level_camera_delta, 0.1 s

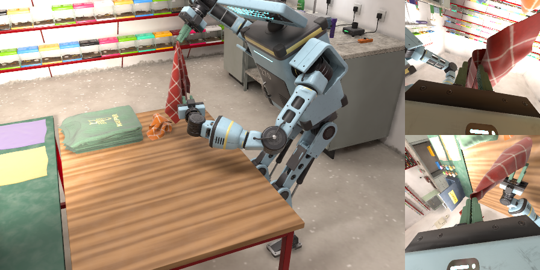R -99 440 1541, -55 68 -49, 65 71 25, 2. L -78 703 1522, -19 -11 98, -98 0 -19, 22. Base. Camera 1693, -1 50 86, 100 2 0

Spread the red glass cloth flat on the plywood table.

R500500500500500500498 L500500500 B500500500
